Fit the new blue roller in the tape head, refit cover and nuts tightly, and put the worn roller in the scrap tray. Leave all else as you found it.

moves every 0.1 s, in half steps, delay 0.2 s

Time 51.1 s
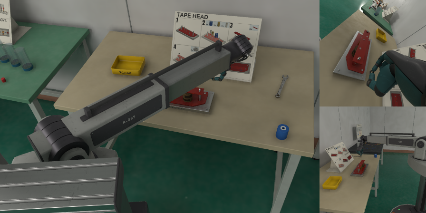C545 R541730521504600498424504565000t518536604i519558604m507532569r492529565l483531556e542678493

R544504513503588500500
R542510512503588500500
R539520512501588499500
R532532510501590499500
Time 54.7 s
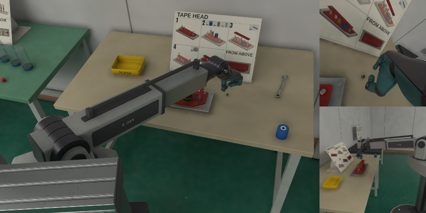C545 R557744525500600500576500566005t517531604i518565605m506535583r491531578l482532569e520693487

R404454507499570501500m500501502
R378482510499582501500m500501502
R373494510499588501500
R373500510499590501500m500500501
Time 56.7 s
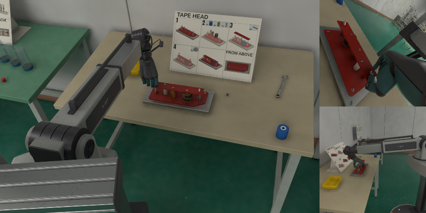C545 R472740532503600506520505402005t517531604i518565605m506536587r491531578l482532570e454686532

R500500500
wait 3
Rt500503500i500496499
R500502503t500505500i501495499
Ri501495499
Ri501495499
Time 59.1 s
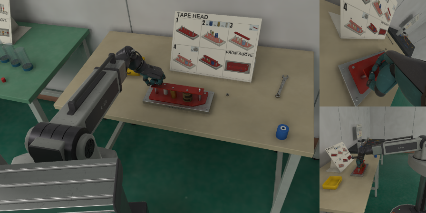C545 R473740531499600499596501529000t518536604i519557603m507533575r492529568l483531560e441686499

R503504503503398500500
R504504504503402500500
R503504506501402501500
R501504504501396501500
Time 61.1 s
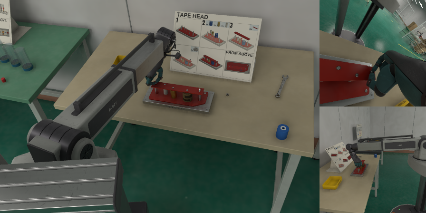C545 R472740533503600508425507434000t518536605i519557603m507533570r492529565l483531557e478686528

Rt500501499i500499499r500500499l501500500
R503502500499502501500t500499500i499501500r500500501l500500501
R501502501499506501500r499500500l500500501
R501500501499514501500t500498500i499501500r500500499l500500501
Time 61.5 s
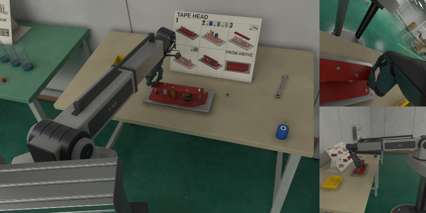C545 R472740533503600508425507435000t518536605i520558603m507533570r493529565l483531557e478686528

R501496501499526501500t500498500i499502501r500500499l500500499
R501494501497546503500t500495500i499505501
R501492501494578506500t500495501i499506502m500502505r499501504l500501504
R503492503493600507500t500497500m500501510r499501507l500500508
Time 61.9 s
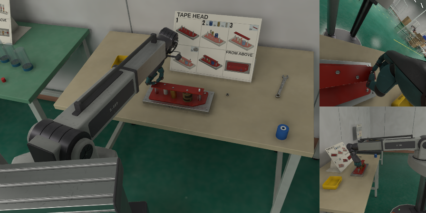C545 R473739533503600505413505451000t518533604i519560604m507533570r492528565l483531557e482686525

R504496501494610506500m500500510r499501505l500499508
R503500500496614504500t500500499m500502509r500502508l500501506
R501500499500614503500r500502506l500502505
R501500499501612501500m500503505r500501504l500502504
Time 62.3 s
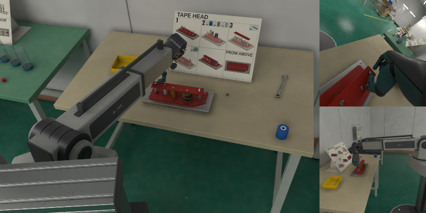C545 R473739533501600500401501516004t518530605i518565605m507533579r492529571l482530564e487686514

R501500499501612499500r499501503l500501505
R501500499500614497500
R500500497500612497500m499500502r500500501l500500502
R500500497501610499500l500500501
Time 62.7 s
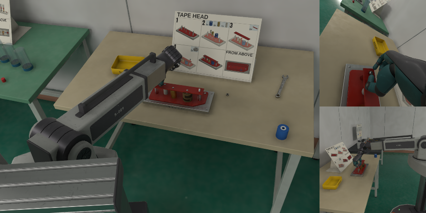C545 R474739533499600498455501589005t518530604i518565605m507536585r491531578l482532570e476685490

R499500496501608496500
R499500496501604496500
R499500499501600496500
R497500500499600496500
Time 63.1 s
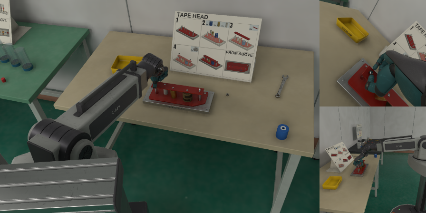C545 R474739531499600499532501595005t518530604i518565605m506536587r491531578l482532570e458685482

R497498500499604496500
R497498500499608496500
R497498503499612496500
R496500504497614497500
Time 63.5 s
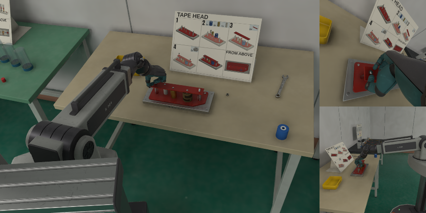C545 R473739531498600500583501556005t518530604i518565605m506536587r492531578l482532570e447685487

R496500504497612497500
R496500504496612499500
R497502503496612499500
R497504506499614499500
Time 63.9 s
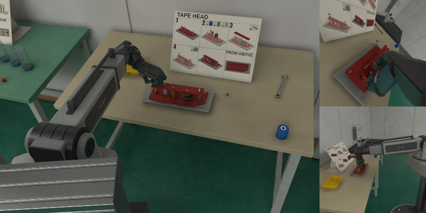C545 R472739531499600502597501477005t518530604i518565605m506536587r492531578l482532570e439685506

R497506506503614500500
R499508504506610500500
R500506503504580501500
R501502501501544501500
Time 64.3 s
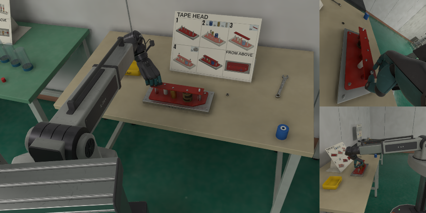C545 R472740532501600505548503413005t518530604i518565605m506536587r492531578l482532570e447686526

R500500500500518500500
R500500500500506500500
hold
hold
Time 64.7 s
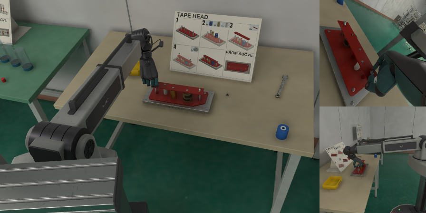C545 R472740532503600506520505402005t518530604i518565605m506536587r492531578l482532570e454687532

R500500503499506501500t500501500i500499500
R500500503500510503500t500505500i501496499
Ri501495499
R500500500500502500500i501495499
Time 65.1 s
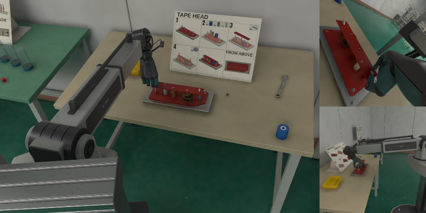C545 R472740532502600506517505402005t518531604i518564605m506536587r492531578l482532570e455687532

R500500500t500502500i500495499
Rt500502500i500495499
R501500501500498500500t500499500i500499500
R501500501500494500500t500502498i500497498m500500499r500500498l501500499
R500502500497480500500m501499497r500499496l501500497
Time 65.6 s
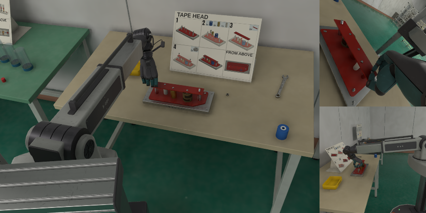C545 R472740532502600506515506401000t518535604i519558604m506536586r492531578l482532570e456686532

R500502500496462499500t500504498i501495497m501498496l501499497
R500502500494430500500m500498496r500499496l501499497
R503502500493402501500t500504498i501495498m500499496r500499496l501499497
R504502499493388501500t500505497i501494497m500499496r500499496l501500497
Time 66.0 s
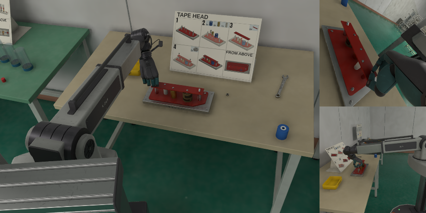C545 R472740532502600505530504405000t518536604i519557603m507535584r492531576l482532568e452687531

R504502499496384499500i501493497m500499496r500499496l501500497
R504504499499382499500
R504504499500382500500t501507496i502492496m500499496r500499496l501500498
R506504500501384501500
